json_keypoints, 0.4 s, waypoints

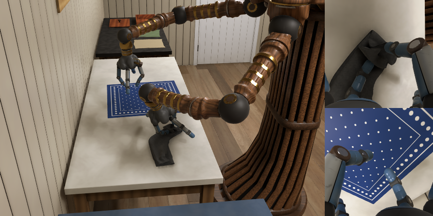R 765 -153 918, -9 0 -100, 100 -4 -9, 40, tips 0 -29 179, 146 0 157, 0 30 179, -146 0 157. L 550 182 835, -36 -39 -85, -57 -62 53, 38, tips 0 29 179, 146 0 158, 0 -28 179, -146 0 158. Base. Camera 588 1584 1689, 0 -88 -47, -100 0 0
{"right": {"points": [775.3, -153.5, 1037.5, 735.1, -152.0, 920.6, 794.9, -154.2, 915.4], "thumb": [0.0, -29.4, 178.9], "index": [145.9, 0.0, 157.3], "middle": [0.0, 30.2, 178.7], "ring": [-146.3, 0.0, 157.3]}, "left": {"points": [593.1, 229.1, 936.9, 533.8, 163.9, 850.6, 566.8, 200.0, 819.9], "thumb": [0.0, 29.1, 179.1], "index": [145.7, 0.0, 157.6], "middle": [0.3, -28.2, 178.8], "ring": [-145.6, 0.0, 157.8]}, "base": [0.0, 0.0, 0.000]}

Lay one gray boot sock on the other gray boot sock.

{"right": {"points": [775.3, -153.5, 1037.6, 734.9, -151.9, 920.6, 795.1, -154.1, 915.4], "index": [146.0, 0.0, 157.3], "middle": [0.0, 30.3, 178.6], "ring": [-145.9, 0.0, 157.2]}, "left": {"points": [574.7, 209.2, 993.8, 532.8, 163.7, 886.9, 571.0, 205.2, 870.4], "index": [145.2, 0.0, 158.1], "middle": [0.3, -29.1, 179.0], "ring": [-145.8, 0.0, 157.8]}, "base": [0.0, -0.1, 0.000]}
